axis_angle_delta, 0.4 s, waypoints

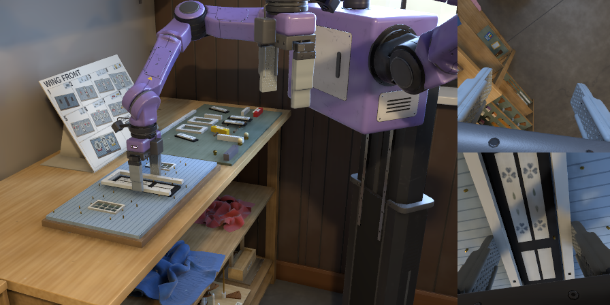R 515 -205 51, 0 0 -100, -70 -72 0, 83. L 402 301 396, 0 0 -100, 0 100 0, 94. Base. Camera 781 976 600, -36 -86 -37, -92 39 -1

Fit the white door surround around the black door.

right position: 0.1 -0.1 -0.3; rotation: 0.03 0.00 -1.00 0.5; gripper: 7.3
left position: 0.0 0.0 0.0
base: 0.0 0.0 0.0
